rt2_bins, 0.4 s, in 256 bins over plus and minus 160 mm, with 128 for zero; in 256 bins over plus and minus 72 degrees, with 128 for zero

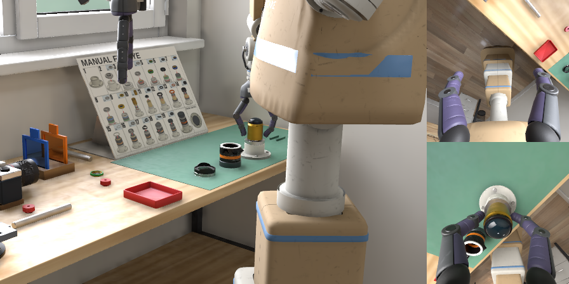R 29 -673 70, 0 0 -100, -99 13 0, 47, tips 0 -32 146, 0 31 146. L 347 -13 351, 0 0 -100, 0 -100 0, 126, tips 0 75 146, 0 -74 147. Base. Camera 260 1179 546, -6 -96 -26, -100 5 3

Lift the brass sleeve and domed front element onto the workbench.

0 128 128 130 128 128 43 159 128 128 128 128 128 128 128 128 128 128 128 128 0 128 128 128 128 128 128 128 128 128
